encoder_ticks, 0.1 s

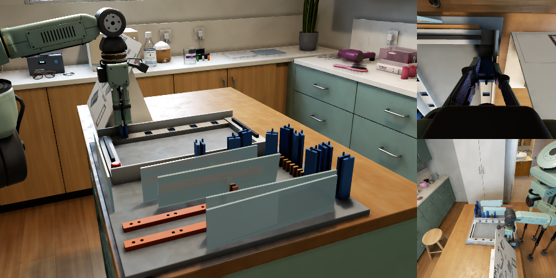R joints -90 104 78 104 74 98 3, 611 279 88, 1 0 -100, 33 94 0, 25. Torso joints 619. Base. Camera 149 -623 405, 60 71 -37, 75 -66 -3
1024,3230,2933,3230,2885,3160,2081,25,619,0,0,2048

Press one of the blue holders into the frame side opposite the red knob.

1026,3217,2950,3234,2896,3150,2081,0,618,0,0,2048
